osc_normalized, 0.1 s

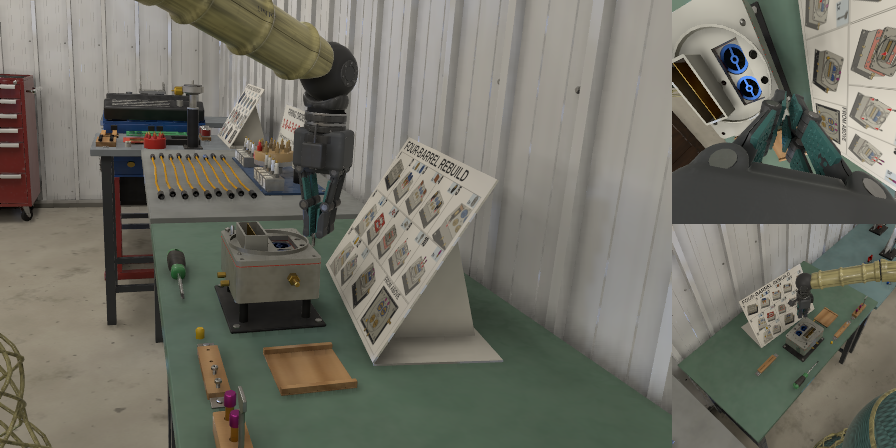R 769 84 157, -1 -1 -100, 99 -12 -1, 8. Base. Camera 1010 -856 413, -21 94 -26, 97 24 6

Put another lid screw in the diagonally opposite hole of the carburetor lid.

[0.000, 0.000, 0.000, 0.000, 0.000, 0.000, 1.00, 0.000, 0.000, 0.000]
